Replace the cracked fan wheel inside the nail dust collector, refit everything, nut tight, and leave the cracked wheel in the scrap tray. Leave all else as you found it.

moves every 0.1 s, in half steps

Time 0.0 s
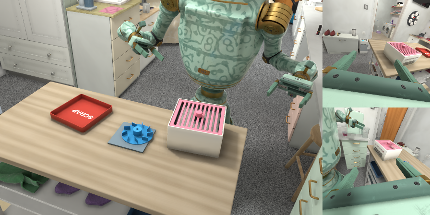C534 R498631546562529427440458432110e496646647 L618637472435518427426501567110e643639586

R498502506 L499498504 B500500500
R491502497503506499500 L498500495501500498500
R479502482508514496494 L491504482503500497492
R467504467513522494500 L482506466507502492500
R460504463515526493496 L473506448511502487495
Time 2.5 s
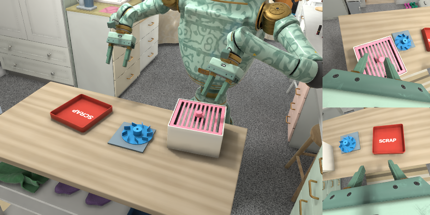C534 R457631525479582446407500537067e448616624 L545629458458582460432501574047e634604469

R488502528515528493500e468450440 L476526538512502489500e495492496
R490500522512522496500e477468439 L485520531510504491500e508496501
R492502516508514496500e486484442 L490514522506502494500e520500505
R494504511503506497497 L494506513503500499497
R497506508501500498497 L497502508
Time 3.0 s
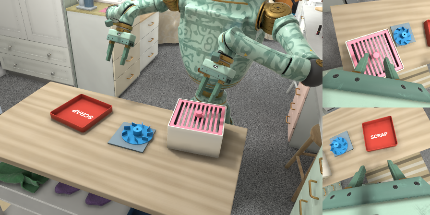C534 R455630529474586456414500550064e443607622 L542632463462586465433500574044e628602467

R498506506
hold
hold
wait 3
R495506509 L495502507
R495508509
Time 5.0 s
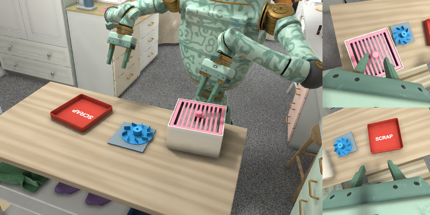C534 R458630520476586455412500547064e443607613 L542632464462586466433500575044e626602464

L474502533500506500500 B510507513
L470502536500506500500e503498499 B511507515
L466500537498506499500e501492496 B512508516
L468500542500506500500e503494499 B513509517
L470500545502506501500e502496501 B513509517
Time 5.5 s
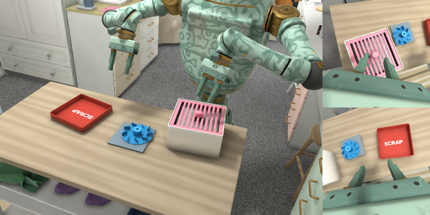C534 R462630506478586454409500542064e442607598 L542632464462586465433500575044e624600457

L468502544500508500500e500498500 B513509517
L465502545500508500500e500496500 B513509517
L464502543502508501500e500496500 B513509518
L467502541503508499500e500498500 B513509518
L468504542503506499500e500498500 B513509518
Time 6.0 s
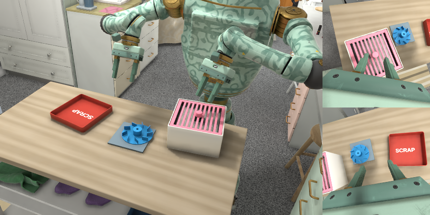C534 R468630490482586453407500536064e442608580 L542632464462586466434500575044e621596451

L469502540500506500500e503498499 B513509517
L470502538500506500500e504500499 B512508516
L471502534502506501500e506500500 B511508515
L472504533502506501500e511496500 B511507514
R496506501 L473504529500506500500e511500500 B510506513
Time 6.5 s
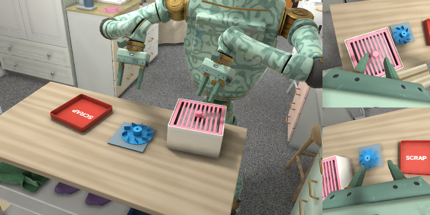C534 R475630477484586452405500530064e443608563 L542632464462586465433500574044e619594446

L474504521501506498500e513502500 B508506512
L477504517e518502498 B507505510
L482502515502502501500e522500497 B506504508
L484504509502502501500 B505503507
L485506506500502500500 B504502506
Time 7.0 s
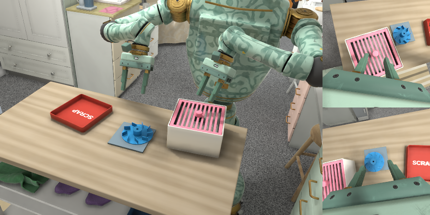C534 R479630469486586451404500527064e445608553 L542632464462586466433500574044e618593444

L489504502500502500500
R494506498
hold
hold
hold
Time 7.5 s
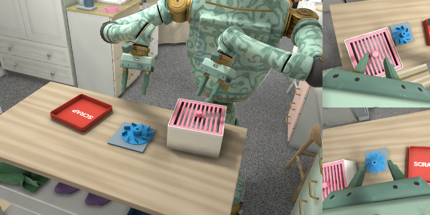C534 R479630467486586451404500526064e445608552 L542632464462586466433500574044e618593444

hold
hold
L493514495e535498495
L488526492500498500500e535498495
L486536487e533500497
L484542486500498500500e534502495
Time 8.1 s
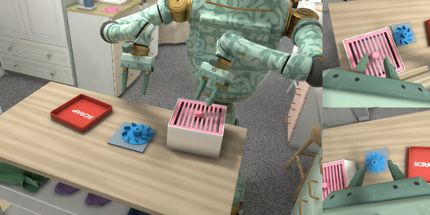C534 R479630467486586451404500526064e445608552 L541637463462586465433500574044e618593444

L485542488e534502495
L489538490e535502495
L492532493e535502495
L494524494e535500495
L493514495e536498493
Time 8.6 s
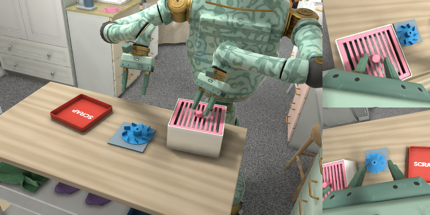C534 R479630467486586451404500526064e445608552 L539645461462586465432500573044e617594444

hold
hold
L497502497500500500475
hold
hold
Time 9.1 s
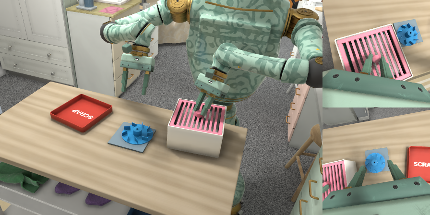C534 R479630467486586451404500526064e445608552 L539646461462586465432500573022e617594444

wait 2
L496504499500500500497
L496504499500500500497
hold
L495504496500500500497
L495502496500500500497
L494488498e533476490
L495472496500500500497e531454490
L495466490500500500497e536446489
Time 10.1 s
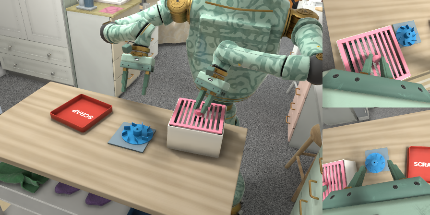C534 R479630467486586451404500526064e445608552 L538642461462585465432500573022e617589443

R498506499 L496466480500500500497e544450490
R513508498e501488460 L497478448501500498497e559468489
R533508497e500474445 L495488418500500500497e571488491
R559512495500500500500e502458422 L496496397500500500497
R582514495e508444397 L496500391500500500497
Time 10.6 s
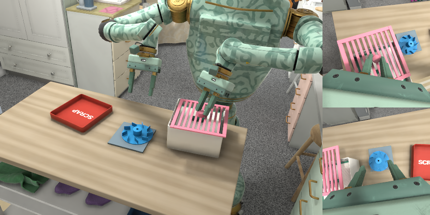C534 R488631467486586451404500527064e444604546 L538637445462586465432500573022e623583442

R593514494e520434376 L494502388500500500497
R597514494e535432362 L495502386500500500497
R597516494500500500500e555434354 L497504387500500500497
R599516496e577440351 L496510389499498502497
R599516494e593448354 L496526397497498501497
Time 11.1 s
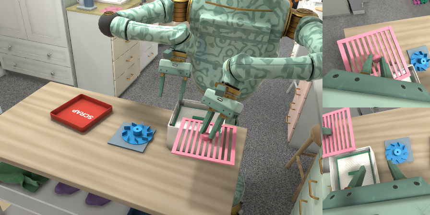C534 R515634465486586450404500527064e451589520 L538637415462586465432500573022e625585442

R596514493e606458365 L495546411498500499497
R585514493e608464385 L494574439500500500497
R572512495e605462405 L496594463500500500497
R552510497500500500500e592460424 L497598484498500499500
R531506496e575464443 L496590494
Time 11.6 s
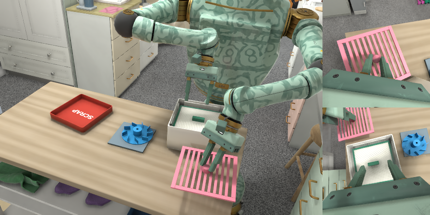C534 R538637464486586450404500527064e469581499 L538656401462586465432500573022e621596444

R513504498e556476460 L494572498
Re542486470 L496552499
L496540499
L496530499
L497518497
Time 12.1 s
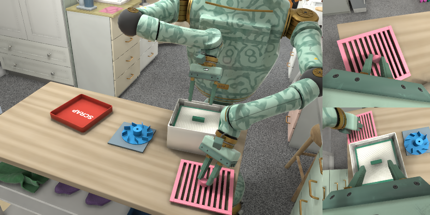C534 R540637464486586450404500527064e471579497 L538669401462586465432500573022e619604446

L494510498500500500522
hold
R495504496
hold
hold
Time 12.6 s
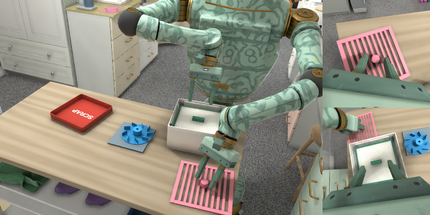C534 R540637464486586450404500527064e471579497 L537669401462585464432500573044e619604446

hold
hold
L498504495
R496504494 L496506492
R494502492 L495508490
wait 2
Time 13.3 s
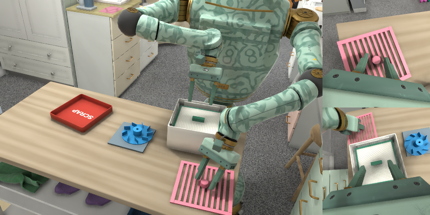C534 R540637463486586450404500527064e471579497 L537670401462585464432500573044e618604446

hold
R494516492e543486473 L498488495
R494530485e544484471 L498470495
R496540482e547486470 L499458497503502499500
R495544479e547490470 L503454503504504495500
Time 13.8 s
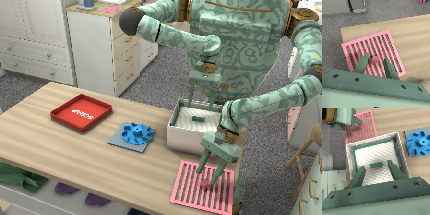C534 R539643461486586451404500527064e472578496 L538662401462586465433500574044e620601445

R493542483e547488470 L514456507506512487500
R494538487e544490471 L523466514511520481500
R495532490e546492471 L528470518512522477500
R494526492e541490474 L531468521514522477497
L533468522514524477500
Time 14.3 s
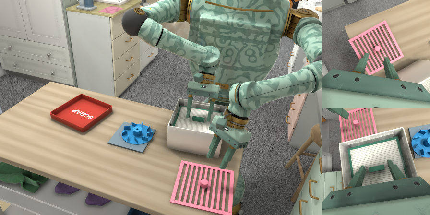C534 R539651458486586451404500527064e475578495 L546651406473594480447503585041e622589443

R497506497501500498475 L531470519515524476500
L531470519513524475500
L531468519513524475500
L532468517514522477500
L530470517514522477500
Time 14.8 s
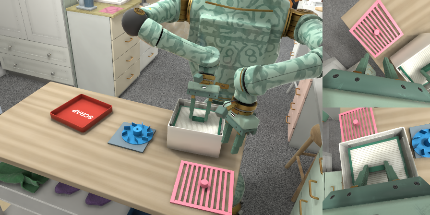C534 R539651458486586451404500527044e475578495 L556641412491599495467502595041e622578442

L525476513511518481500
L516482508507512486500
L508492503505506491500
hold
hold
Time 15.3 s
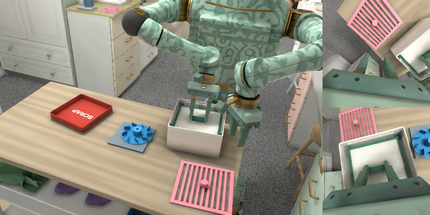C534 R539651458486586451404500527044e475578495 L560638414500600500475500597041e620573443

R497488497
R496474499
R494466498500500500500
R494464498 L495504496500508500500
R496462499 L496504494500540500500
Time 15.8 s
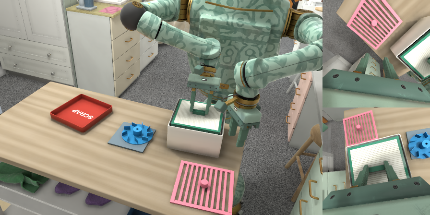C534 R539643458487586450404500527044e473574496 L560638414500600500481500598041e620573443

R493462495 L498504495500574500500
R481468481 L497504497500590500500
R465476467 L495504496500594500500
R446488447 L493502495500594500500
R431496431 L496504494498594499500
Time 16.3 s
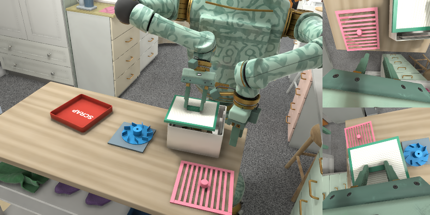C534 R530635450486586451404500527044e468570500 L560638414500600500561500579041e620571443

R423502423 L498504495498594499500
R421502422 L498504495501594498500
R421502422e506492496 L496502494501594498500
R421502422 L495502496500594500500
R421502422 L497504497500592500500
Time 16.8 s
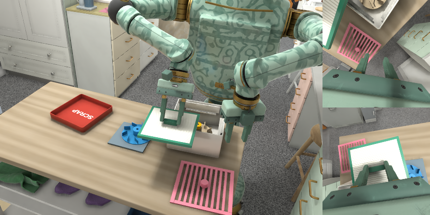C534 R509635429486586451404500527044e462572506 L560638414500600500600500502041e619569443

R421504422 L496504499500588500500
R421506422 L488504511500562500500
R425512423 L482506528501534498500
R433530430 L472508550501528498500
R444552440 L464510566500532500500
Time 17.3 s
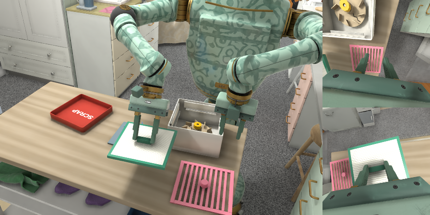C534 R489639410486586451404500527044e464578503 L556639423500600500590500456041e618568444

R462576457 L462510574500534500500
R481594476 L462510574500534500500
R493596489 L462510574500536500500
R498586493 L462512574501536498500
R501568496 L462514572501536498500
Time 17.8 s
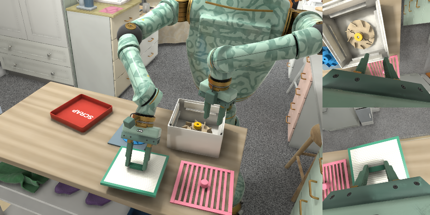C534 R485661406486586450404500527044e470593499 L547641444500600500570500429041e612567445

R501550496 L463518570502536501500
R501536496501498498500 L467522565502532501500
R499528497 L470524557500528500500
R499518497 L475520542501522498500
R498510495500500500521 L483516526501514498500
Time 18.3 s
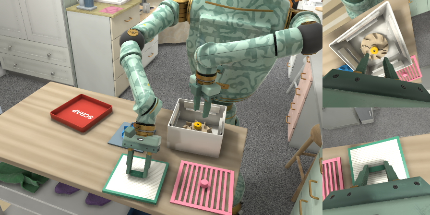C534 R486668406487586450404500527047e472598499 L540645460500600500549500413041e603569448

L490510509
L494506500502502501500
R499504497
L495504496500500500500
hold
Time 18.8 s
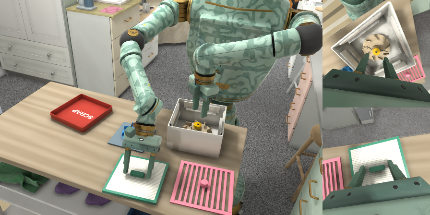C534 R486668406486586450404500527065e472598499 L539646461500600500548500412041e602570448

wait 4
R498506495
hold
R499506496
hold
hold
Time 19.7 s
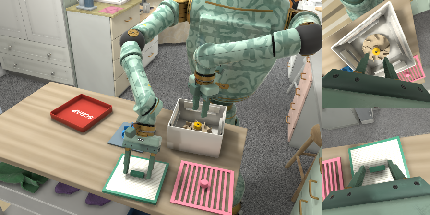C534 R486668406486586450404500527065e472598499 L539646461500600500548500412041e602569448

R497488497 L495516496500504500500
R497470497 L495530496500506500500
R499452502504498499500 L495540496500508500500
R500444511511494500494 L496546494501510498500
R505444523518488498500 L496544494
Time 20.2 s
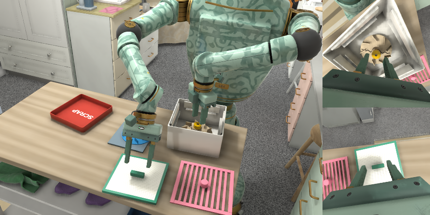C534 R487656408488588454403499523059e469591500 L539654461500600501541500409041e601574448

R508448537525484494495 L495540496
R511450542529480495500 L497534497
R510450544531480496496 L497526497
R511452542531480496500 L495516496
R508454537527482495500 L495508496500500500482
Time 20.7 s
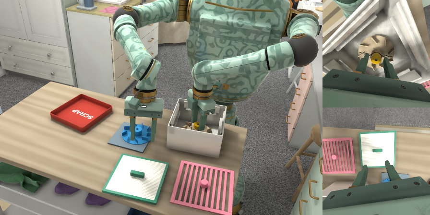C534 R490642420498597476400499506050e466579501 L539660461500600501541500409041e600578448

R505466529520486496500
R504478520516492497500
R501492509
R498500499504498499497
R497504497 L495502496498500499494
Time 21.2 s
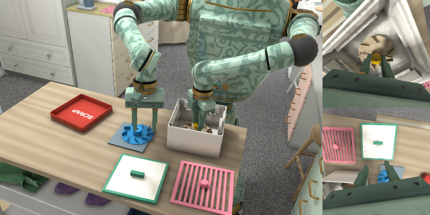C534 R491637424500599485400500500047e467574501 L539660461500600501541500409028e600578448

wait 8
L495500496
hold
hold
L495508496
L495516496500498500500
L495518496500486500500
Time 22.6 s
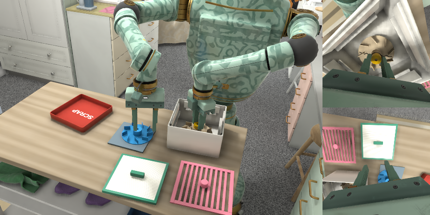C534 R491637424500599485400500500047e467574500 L539660461500600501542501409028e600578448

L496518494500466500500
L496516494500432500500e542516483
L496516494500410500500e542520483
L496516494500422500500e541516485
L496516494501448498500
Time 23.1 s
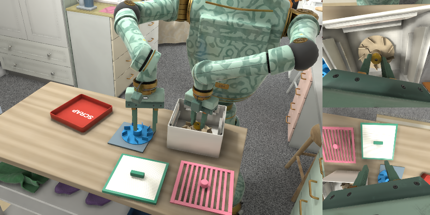C534 R491637424500599485400500500047e467574500 L539660461500600500584501446028e601582447

L496516494501460498500
L496514494500462500500
L496514494500464500500
L496514494501458498500
L496514494501432498500
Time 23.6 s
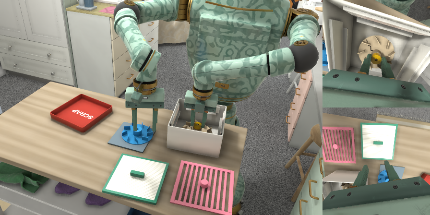C534 R491637424500599485400500500047e467574500 L539660461500600500598500480028e602584447

L498512495501406498500
L498512495501394498500
L498512495501390498500e545528486
L498510495501390498500
L498510495501390498500
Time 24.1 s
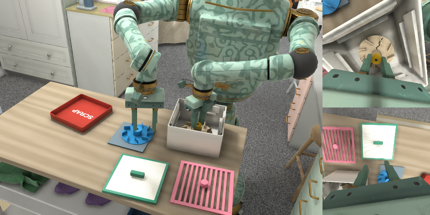C534 R491637424500599485400500500047e467574500 L539660461500600500573500568028e603589447

L498508495500390500500
L498508495502392501500
L499508496502392501500
L499508496503390499500e545534492
L499508496503388499500e544538494
